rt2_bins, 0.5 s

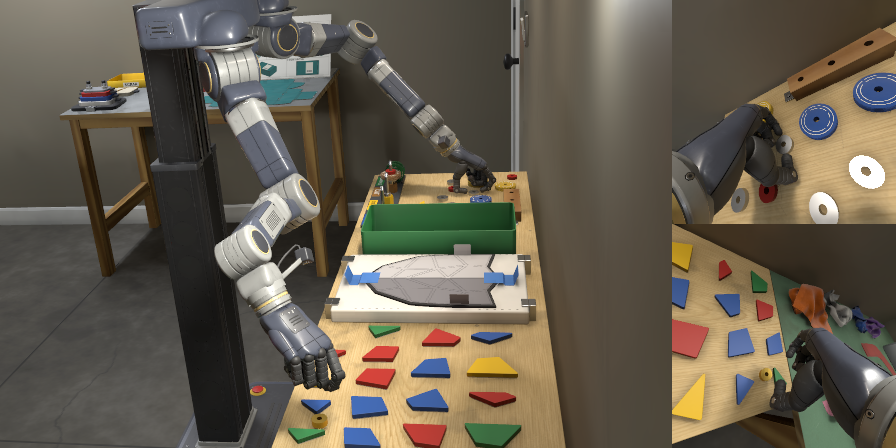R 299 -718 73, 0 0 -100, 81 -58 0, 24, tips 16 20 106, 17 74 108, 6 44 74, -10 40 66, -22 39 60. L 562 308 0, 1 -9 -100, -99 -16 0, 19, tips 16 -23 106, 17 -70 107, 6 -44 73, -10 -40 65, -21 -39 59. Base. Camera 537 -1763 775, -16 91 -38, 99 14 -8

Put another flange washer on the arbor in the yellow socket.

0 128 128 128 128 128 128 191 128 128 128 128 128 128 128 128 128 128 128 128 128 128 128 128 128 125 128 128 128 194 128 133 130 127 121 130 128 128 130 128 128 130 128 129 128 128 128 128
